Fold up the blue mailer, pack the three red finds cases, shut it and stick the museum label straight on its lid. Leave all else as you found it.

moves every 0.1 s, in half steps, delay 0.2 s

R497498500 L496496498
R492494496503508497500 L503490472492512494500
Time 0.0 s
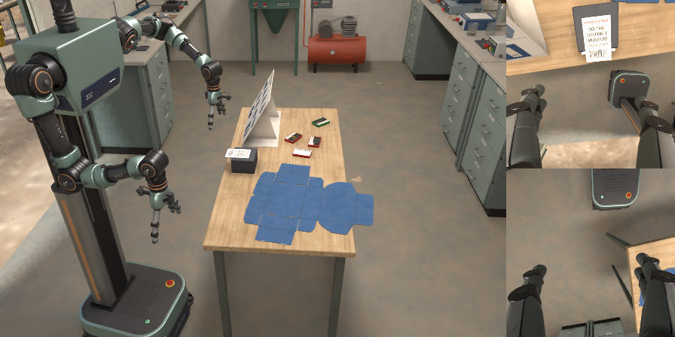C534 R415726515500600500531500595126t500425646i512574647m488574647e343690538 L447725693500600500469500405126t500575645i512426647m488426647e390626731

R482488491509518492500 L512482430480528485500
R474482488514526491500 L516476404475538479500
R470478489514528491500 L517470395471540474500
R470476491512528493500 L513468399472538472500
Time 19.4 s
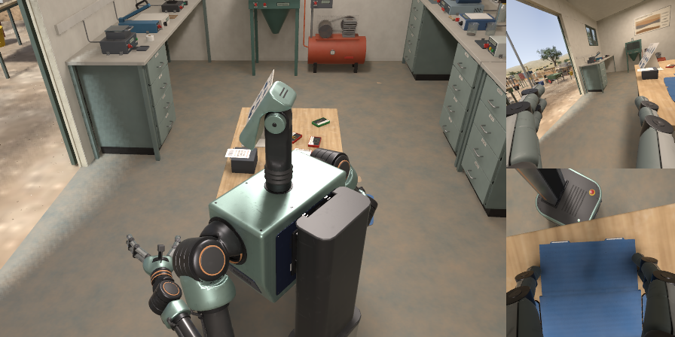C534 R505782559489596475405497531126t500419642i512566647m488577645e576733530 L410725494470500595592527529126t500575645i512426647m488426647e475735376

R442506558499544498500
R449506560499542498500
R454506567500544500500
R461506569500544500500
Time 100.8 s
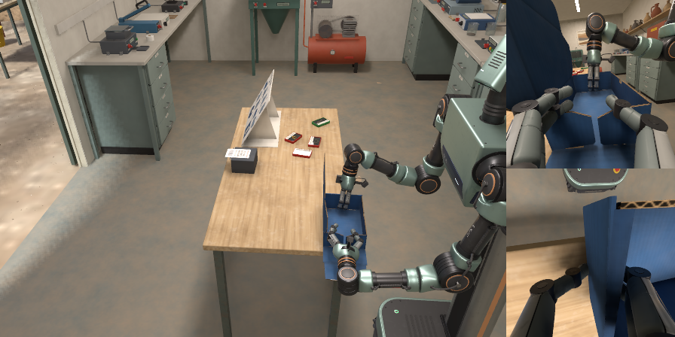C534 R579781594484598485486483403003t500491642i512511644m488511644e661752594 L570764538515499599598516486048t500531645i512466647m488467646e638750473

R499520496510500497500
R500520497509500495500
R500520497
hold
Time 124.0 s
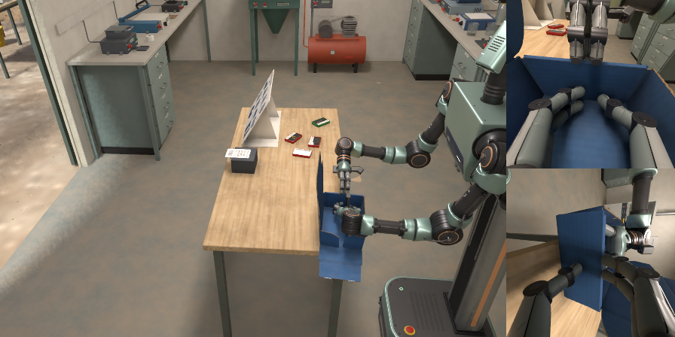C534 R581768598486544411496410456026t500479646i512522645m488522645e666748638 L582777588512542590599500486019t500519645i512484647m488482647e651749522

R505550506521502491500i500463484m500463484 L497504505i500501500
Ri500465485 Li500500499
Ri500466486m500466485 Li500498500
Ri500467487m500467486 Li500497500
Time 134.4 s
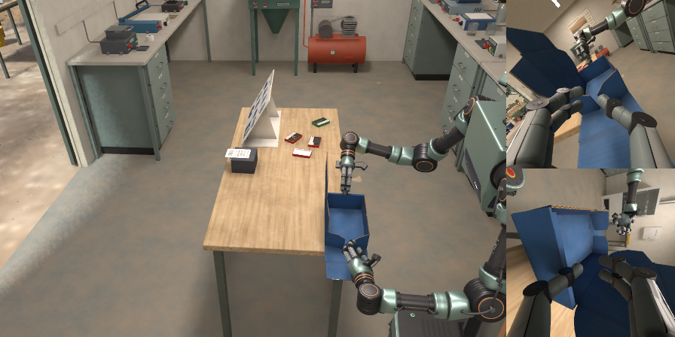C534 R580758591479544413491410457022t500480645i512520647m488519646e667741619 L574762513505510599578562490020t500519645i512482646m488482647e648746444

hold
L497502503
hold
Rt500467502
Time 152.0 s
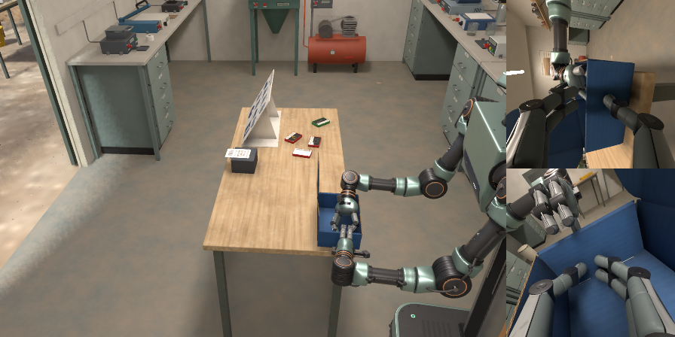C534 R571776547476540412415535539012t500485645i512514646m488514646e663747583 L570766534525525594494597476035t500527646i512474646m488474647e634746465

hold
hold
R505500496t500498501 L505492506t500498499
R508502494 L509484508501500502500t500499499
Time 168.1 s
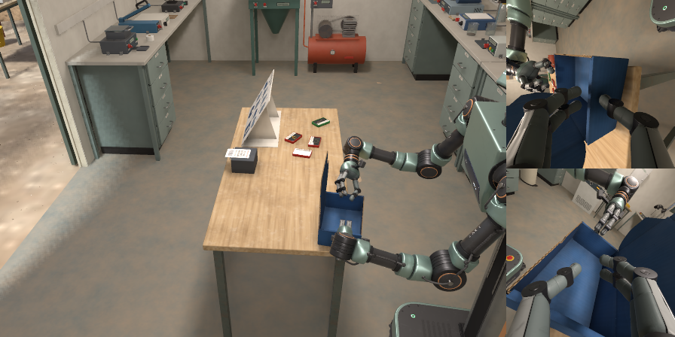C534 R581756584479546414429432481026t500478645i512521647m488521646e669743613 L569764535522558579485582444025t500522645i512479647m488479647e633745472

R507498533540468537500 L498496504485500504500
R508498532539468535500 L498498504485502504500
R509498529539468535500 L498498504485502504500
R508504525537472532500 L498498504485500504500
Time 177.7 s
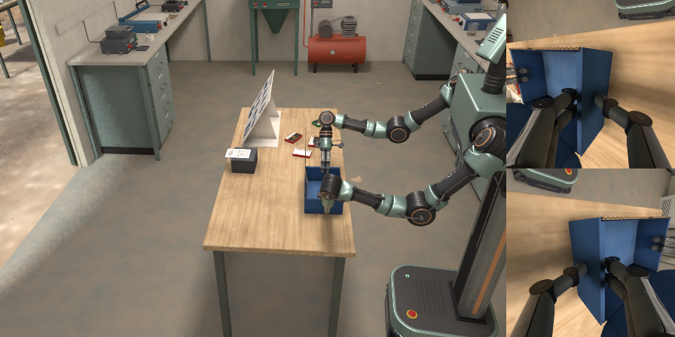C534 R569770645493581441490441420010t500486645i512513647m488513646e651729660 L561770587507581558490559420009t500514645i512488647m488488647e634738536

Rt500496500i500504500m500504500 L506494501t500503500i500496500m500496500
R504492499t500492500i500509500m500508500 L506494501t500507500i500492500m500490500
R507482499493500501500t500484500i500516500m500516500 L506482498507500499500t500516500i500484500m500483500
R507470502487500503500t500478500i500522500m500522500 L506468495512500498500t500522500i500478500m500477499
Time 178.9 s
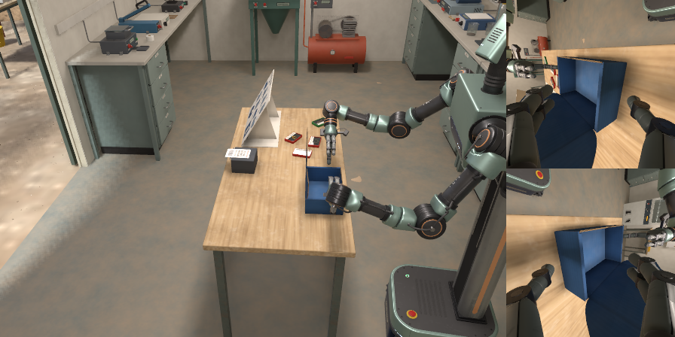C534 R576753652489556418493417445113t500435646i512565647m488565647e658730675 L566753578510556582493583444113t500565645i512435647m488436646e637739514

Rt500499500
Rt500501500
Rt500501500
Lt500499500
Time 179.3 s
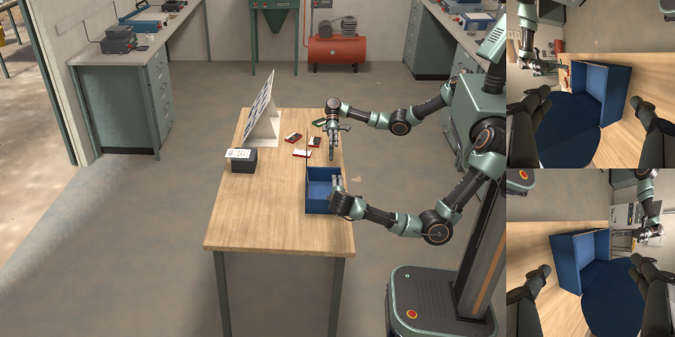C534 R577750654489550414494413451116t500433645i512566647m488566647e658729677 L567750576511550586493586450116t500568645i512434646m488434646e637739512

R504498499
hold
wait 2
R531512529511500504500 L510494497510482484500
R560524560523498509500 L519488495520464468500
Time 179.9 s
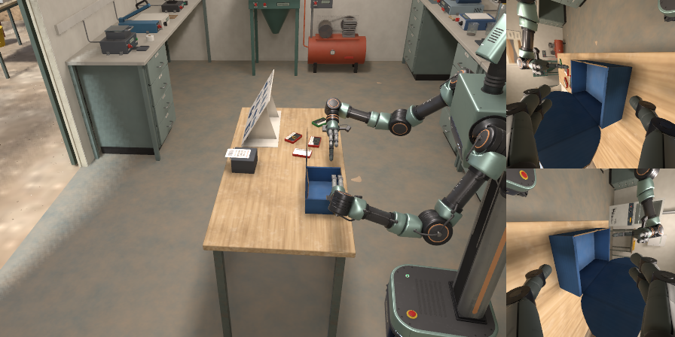C534 R578750654489550414494413451116t500433645i512566647m488566647e659730677 L567750576511550586493586450115t500567645i512434646m488434646e637739512

R571530571529498510500 L527486498522456464500
R569532568532500507500 L529486504523454465500
R565534566534500503500 L532486507522454467500
R563536564536500499500 L532484507522454467500
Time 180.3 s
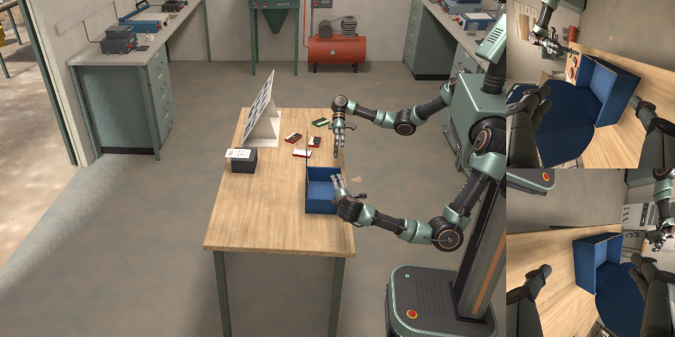C534 R589756667486563424499423436116t500433645i512566647m488566647e673734685 L571748576497537593525590464115t500567645i512434646m488434646e651743503

R566536565539500497500 L535480508523454465500
R566534562537500495500 L537478504525456467500
R564536562532498492500 L536476499527456470500
R562542566528494490500 L536472496530456470500
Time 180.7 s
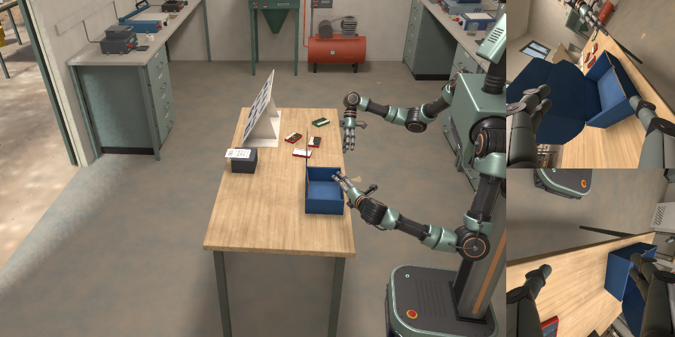C534 R603765682486582444498443418116t500433645i512566647m488566647e688734693 L577744577473526593555583493115t500567645i512434646m488434646e669745496

R553548568524490491500 L535472495534460469500
R547552567519488492500 L535474492536462471500
R544556570518482493500 L540476488540462473500
R543556568515478496500 L544474487542464473500
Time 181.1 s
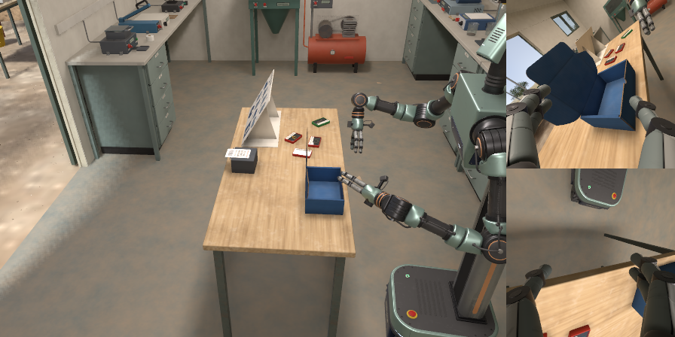C534 R616775697494592461500461408116t500433645i512566647m488566647e695732697 L584738576449514585569565531115t500567645i512434646m488434646e688744494

R543556568513474497500 L544472482544464474500
R543552565512474495500 L542470479539466478500
R528528537509484498500 L524480485524480488500
R508508509
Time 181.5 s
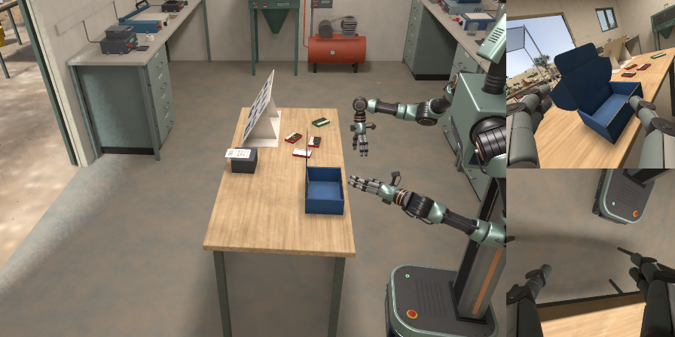C534 R626788712504596471515470406116t500433645i512566647m488566647e697731699 L593732572428502569566535567115t500567645i512434646m488434646e711741503

R500498497
R499496496500500500500 L500500497500500500500
hold
hold
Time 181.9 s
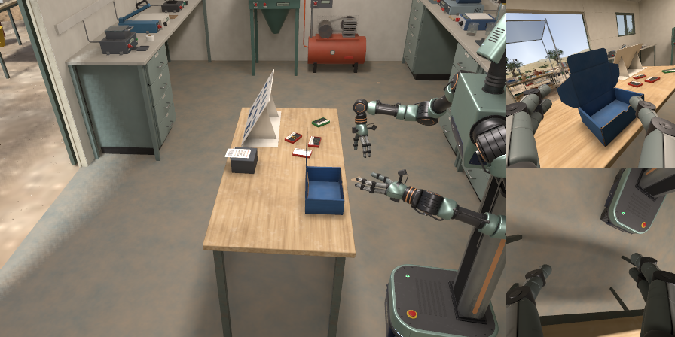C534 R628791716506596474519473406116t500433645i512566647m488566647e697731699 L595731571424500565563528573115t500567645i512434646m488434646e713741506

hold
L500500497
hold
R497496497
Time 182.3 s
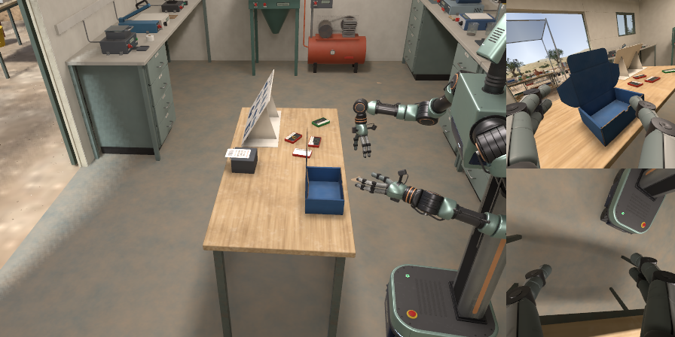C534 R628791716505596473519473406116t500433645i512566647m488566647e697731699 L595731571424500565563528573115t500567645i512434646m488434646e713741506

hold
R502498499
hold
hold
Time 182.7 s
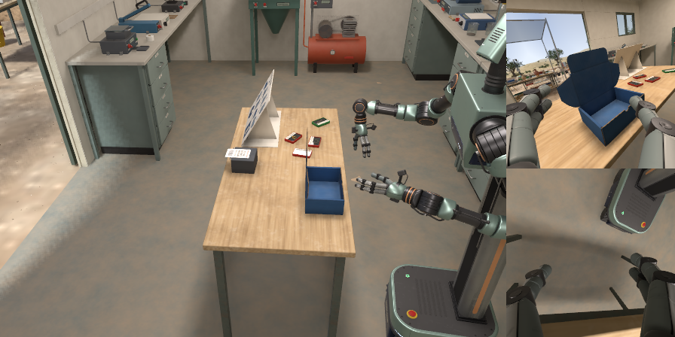C534 R628791716505596473519473406116t500433645i512566647m488566647e697731699 L595731571424500565563528573115t500567645i512434646m488434646e713741506

R502494499 L502494499
R502484499e499486498 L502484499e500488500
R502470499e499472498 L502472499e500470500
R502458499e499460498 L503460497e500460500
R502450499e500458503 L503450497e497458497
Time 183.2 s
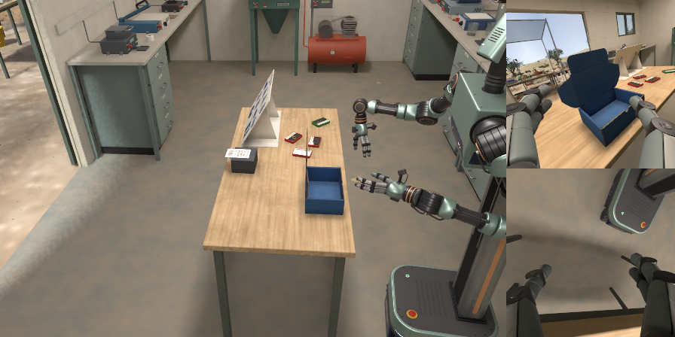C534 R628787716506596473519473406116t500433645i512566647m488566647e697728699 L595727571424500565563528573115t500567645i512434646m488434646e713738506

R502446499e500456503 L502446499e496460495
R502454499e498458501 L500454497e496462498
R502458499e499460498 L500458497e499460498
R500460497e499462498 L502462499e500460500
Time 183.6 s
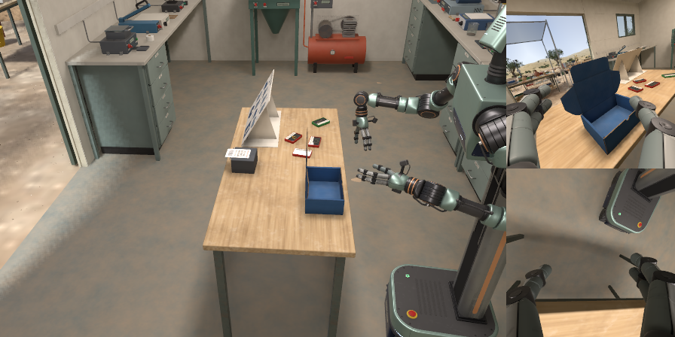C534 R628777716506596473519473406116t500433645i512566647m488566647e697718700 L595717571424500565563528573115t500567645i512434646m488434646e712729505

R502458499e499460498 L502460499e501460502
R502458499e500460500 L503458497e500460500
R502458499e500460500 L503458497e500460500
R502458499e500460500 L502460499e500460500
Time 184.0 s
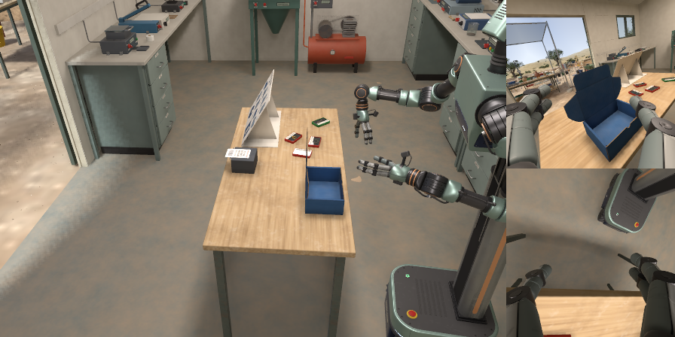C534 R628769716506596473519473406116t500433645i512566647m488566647e697709699 L595709571424500565563528573115t500567645i512434646m488434646e713720505

R502458499e499460498 L502460499e500460500
R502464499e497462497 L502464499e501460502
R503476497e498470494 L503476497e504464505
hold
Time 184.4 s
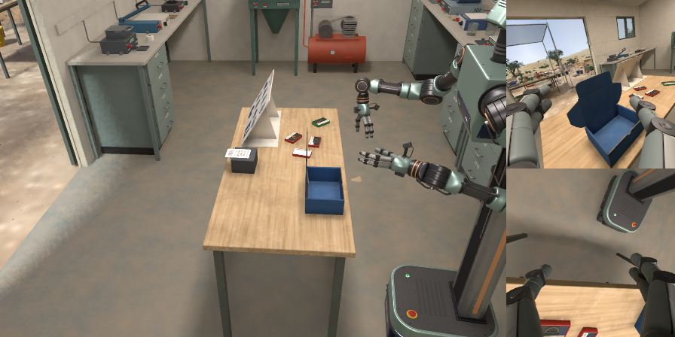C534 R628760716506596473519473406116t500433645i512566647m488566647e697701699 L595700571424500565563528573115t500567645i512434646m488434646e713711506

hold
R500498497
hold
hold
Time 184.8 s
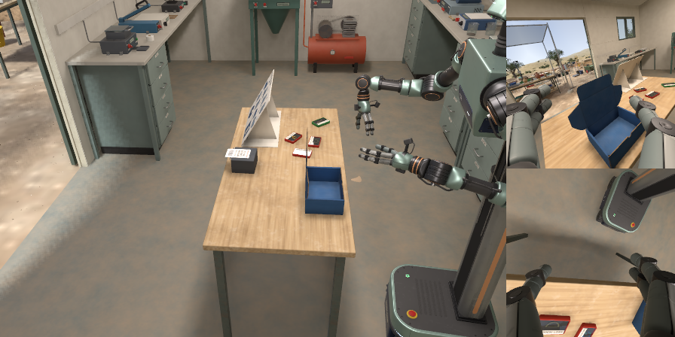C534 R628759716506596473519473406116t500433645i512566647m488566647e697699699 L595699571424500565563528573115t500567645i512434646m488434646e713709506

B500499501
B499496507
L502498499 B497489517
B494482529
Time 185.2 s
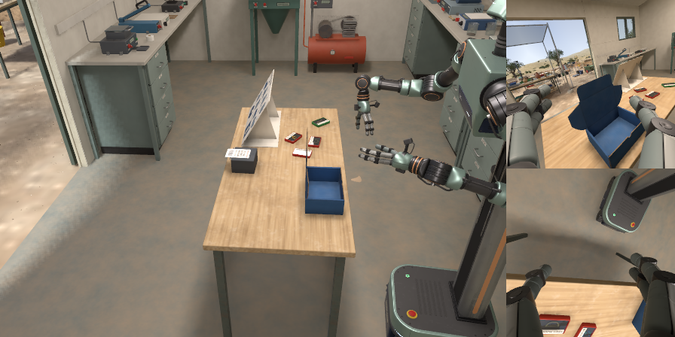C534 R627759715506596473520473406116t500433645i512566647m488566647e696699699 L595699571424500565562528573115t500567645i512434646m488434646e714709507

B492475539
B491469548
B491464557
B490460564
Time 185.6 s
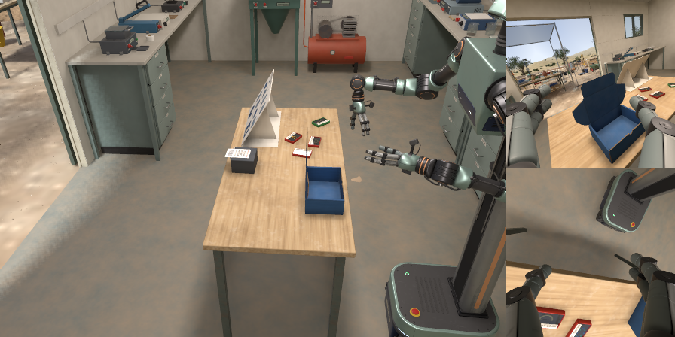C534 R618759714509596474531473409116t500433645i512566647m488566647e689699707 L602699567417500556553528580115t500567645i512434646m488434646e728709517

B489457569
R500498500 B489454574
B488451578
B488452576
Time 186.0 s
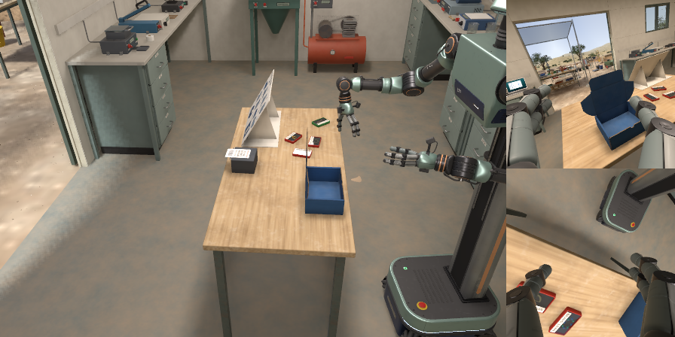C534 R600759710514596477549473417116t500433645i512566647m488566647e671699717 L616699563407500537535528589115t500567645i512434646m488434646e749709540

B488451577
B489453576
B489455572
B490459565
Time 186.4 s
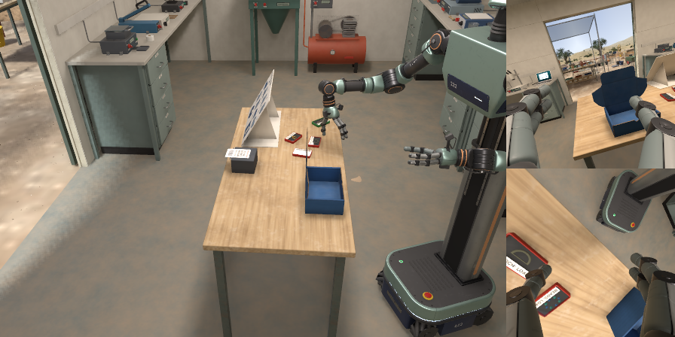C534 R582759702519596480567473431116t500433645i512566647m488566647e649699725 L632699562401500514514528595115t500567645i512434646m488434646e767709571

B490463560
B492469550
B493475541
B494481531
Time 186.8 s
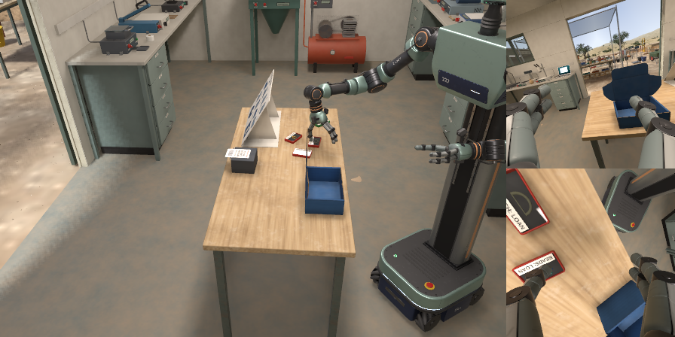C534 R569759692522596484579473445116t500433645i512566647m488566647e631699727 L644699565400500496496529596115t500567645i512434646m488434646e775709597

B496488520
B498494510
hold
hold
